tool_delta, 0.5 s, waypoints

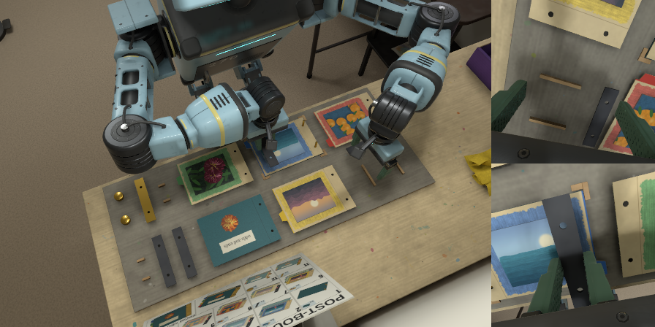R 13 884 510, -1 100 0, -92 -1 -39, 25. L 280 853 441, 1 100 0, -46 0 89, 102. Base. Camera 954, -4 89 45, 100 4 0

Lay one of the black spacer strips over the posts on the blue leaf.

R499388505501500500475 L500500500501501501500 B500500500
